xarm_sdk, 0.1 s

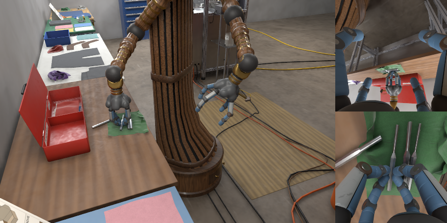R -116 -632 871, 0 0 -100, 99 -12 0, 11, tips 0 -16 177, 15 4 176, 2 15 176, -14 -5 175. L 331 -480 983, -50 -14 -86, 78 -51 -37, 160, tips 0 89 179, 90 0 179, 0 -90 179, -90 0 179. Base. Camera 654 -1505 1599, -42 75 -51, 88 47 -3
right.set_servo_cartesian([-116.0, -631.6, 870.5, 179.8, 0.0, 83.1])
right.set_gripper_position(46)
right.move_thumb(0.0, -15.6, 176.8)
right.move_index(14.8, 4.2, 176.3)
right.move_middle(2.1, 14.6, 176.5)
right.move_ring(-14.5, -4.8, 175.4)
left.set_servo_cartesian([330.8, -480.1, 982.9, -156.9, 21.4, 65.6])
left.set_gripper_position(695)
left.move_thumb(0.0, 89.4, 178.5)
left.move_index(89.6, 0.1, 178.9)
left.move_middle(0.0, -89.9, 178.7)
left.move_ring(-90.1, 0.0, 179.1)
base.move(0.0, 0.0, 0.0)

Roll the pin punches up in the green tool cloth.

right.set_servo_cartesian([-115.4, -631.0, 869.9, 179.9, 0.0, 82.6])
right.set_gripper_position(42)
right.move_thumb(0.0, -16.7, 176.8)
right.move_index(15.8, 4.2, 176.3)
right.move_middle(2.1, 15.6, 176.5)
right.move_ring(-15.5, -4.8, 175.4)
left.set_servo_cartesian([330.8, -480.3, 982.9, -156.9, 21.4, 65.6])
left.set_gripper_position(694)
left.move_thumb(0.0, 89.6, 178.5)
left.move_index(90.2, 0.1, 178.4)
left.move_middle(0.0, -89.4, 178.5)
left.move_ring(-90.2, 0.0, 178.5)
base.move(-0.1, -0.1, 0.0)
